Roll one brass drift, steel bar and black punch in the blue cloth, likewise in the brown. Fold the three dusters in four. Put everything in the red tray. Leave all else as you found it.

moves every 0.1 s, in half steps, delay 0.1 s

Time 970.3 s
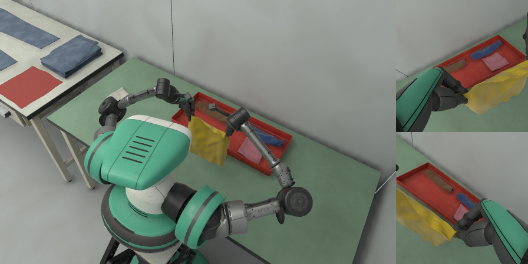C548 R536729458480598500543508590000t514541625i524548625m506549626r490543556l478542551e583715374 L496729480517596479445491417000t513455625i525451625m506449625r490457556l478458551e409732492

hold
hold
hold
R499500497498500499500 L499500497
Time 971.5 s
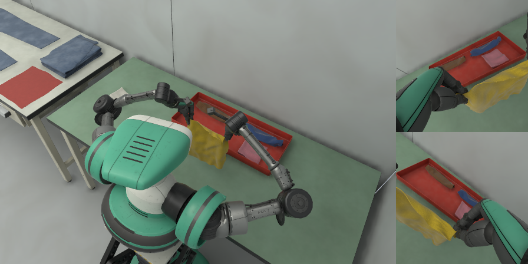C548 R535733456481598498543510590000t514541625i524548625m506549626r490543556l478542551e583716373 L494733478516596478445490417000t513455625i525451625m506449625r490457556l478458551e404729492

R494526487496500501500 L492524487
R494526487496500501500 L494526487497500503500
R494530487496500499500 L493528489497500503500
R493530489494500498500 L493528489499500504500
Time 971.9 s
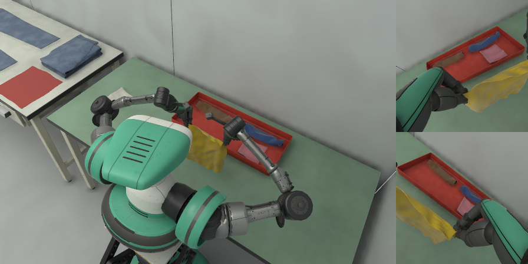C548 R533739453481598495543513590000t514541625i524548625m506549626r490543556l478542551e584718372 L493738476514596476446487417000t513455625i525451625m506449625r490457556l478458551e401730491

R493530489494498498500 L491530489499500504500
R493530489 L493530489499500504500
R495532490496500499500 L493530489499502504500
R495532490494500498500 L493530489501502504500
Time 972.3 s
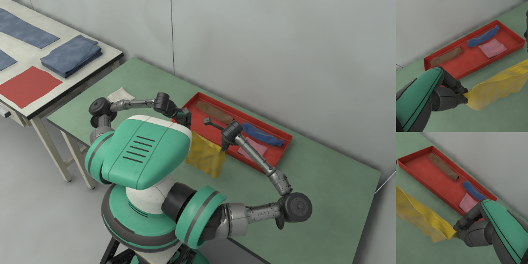C548 R532745451482598492542515589000t514541625i524548625m506549626r490543556l478542551e584721371 L491745474512596475446485417000t513455625i525451625m506449625r490457556l478458551e399732490

R495532490495498496500 L492532491501500504500
R495534490497498495500 L494532492501500504500
R495534490497498495500 L494532492501500504500
R496532492497500497500 L497530495501500504500
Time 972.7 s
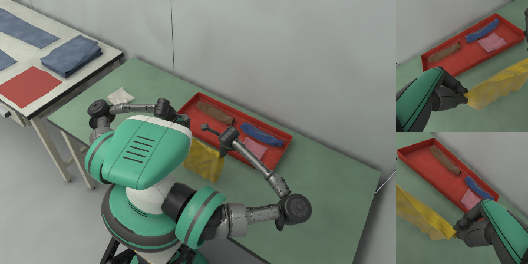C548 R531752449485598489542516589000t514541625i524548625m506549626r490543556l478542551e584723370 L490751472508597475446483418000t513455625i525451625m506449625r490457556l478458551e397734489

R499532496497500497500 L499528497
R502530501497500497500 L502528507501502503500
R504528506 L504528514
R509528511 L508526520
